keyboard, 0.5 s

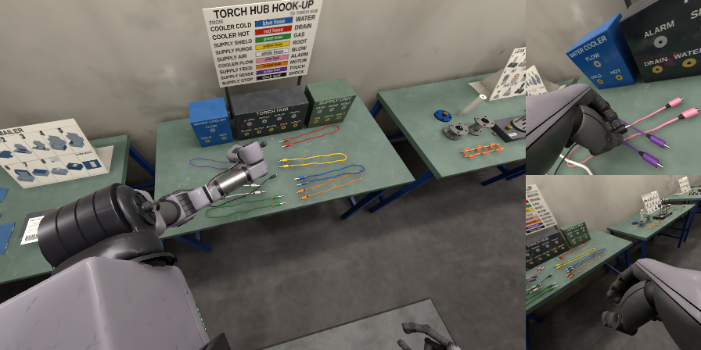R 351 598 -131, -58 72 38, 67 14 73, 22, tips 15 29 124, 22 66 125, 5 66 125, -11 40 66, -27 38 60. L -104 781 498, 4 100 7, 77 1 -64, 8, tips 14 -34 125, 21 -57 126, 5 -58 125, -12 -43 55, -28 -40 51. Base. Head 58 62. Camera 876, 0 88 47, 100 0 0

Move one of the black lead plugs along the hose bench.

R> x1 L> a93 r7 w8 q21 x8 thumb 0 1 0
